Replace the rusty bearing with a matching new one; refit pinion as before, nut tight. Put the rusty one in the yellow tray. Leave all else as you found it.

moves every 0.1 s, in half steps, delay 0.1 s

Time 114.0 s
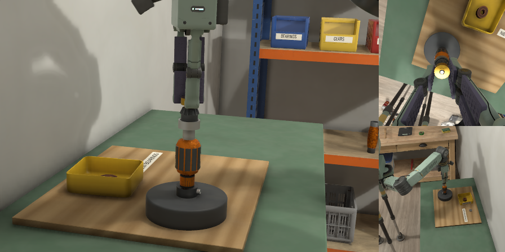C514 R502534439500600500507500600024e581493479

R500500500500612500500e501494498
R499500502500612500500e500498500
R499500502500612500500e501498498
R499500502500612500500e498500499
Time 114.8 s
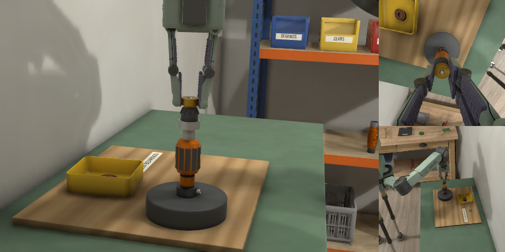C514 R502534439500600500599501484024e581492479

R500500500498590499500
R500500500498564499500
R500500500501534498500
hold
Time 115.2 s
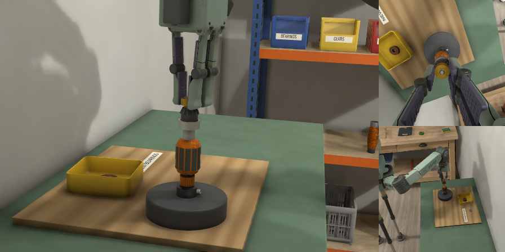C514 R502534439499600500575500434024e583489478

R500500500500502500500
hold
hold
R500500500500500500511
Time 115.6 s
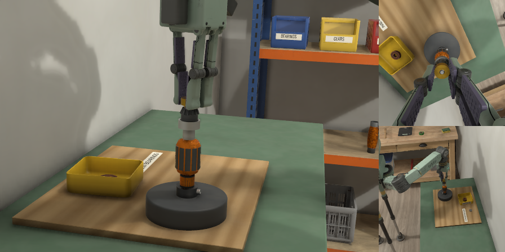C514 R502534439500600500572500430024e583489477

hold
hold
hold
R500500500500496500500
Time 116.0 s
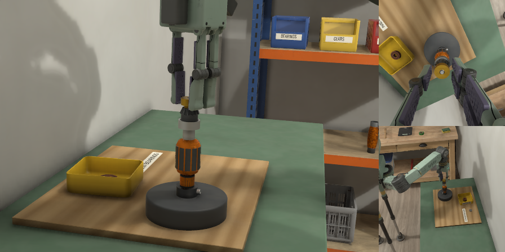C514 R502534439500600500572500430035e583489477

R500500500500478500500
R500500500500454500500
R500500500500426500500e484536515
R500500500500408500500
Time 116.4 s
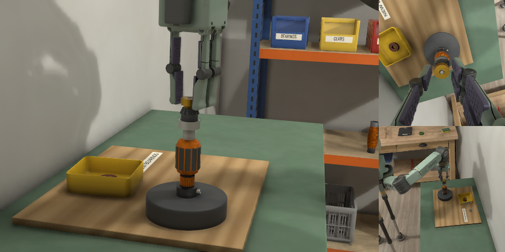C514 R502534439500600500591500458035e581493479

R500502500500400500500
R500500500500394500500
R500500500500394500500
R500500500500396500500e493512502
